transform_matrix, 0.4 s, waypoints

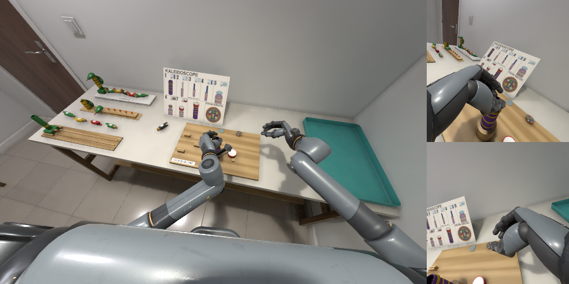R 568 -192 208, 32 75 -57, 92 -39 0, 16, tips 17 31 124, 25 63 124, 6 63 125, -13 40 67. L 526 26 184, 71 -43 -56, -59 -80 -12, 15, tips 17 -31 124, 25 -63 125, 6 -62 124, -13 -41 61. Base. Head 5 54. Camera 123 7 706, 58 5 -81, 9 -100 0
right matrix: 0.227 0.919 0.323 0.568 0.528 -0.395 0.752 -0.192 0.818 0.000 -0.575 0.208; gripper: 0.016; thumb: 0.017 0.031 0.124; index: 0.025 0.063 0.124; middle: 0.006 0.063 0.125; ring: -0.013 0.040 0.067
left matrix: 0.395 -0.587 0.707 0.526 -0.417 -0.800 -0.432 0.026 0.819 -0.124 -0.561 0.184; gripper: 0.015; thumb: 0.017 -0.031 0.124; index: 0.025 -0.063 0.125; middle: 0.006 -0.062 0.124; ring: -0.013 -0.041 0.061
base: 0.000 0.000 0.000
head: 0.091 0.943

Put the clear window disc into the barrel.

right matrix: 0.227 0.919 0.323 0.568 0.529 -0.395 0.752 -0.192 0.818 0.000 -0.575 0.208
left matrix: 0.396 -0.587 0.706 0.525 -0.416 -0.800 -0.432 0.025 0.818 -0.123 -0.561 0.210; gripper: 0.016; index: 0.025 -0.064 0.125; middle: 0.006 -0.063 0.124; ring: -0.013 -0.041 0.066
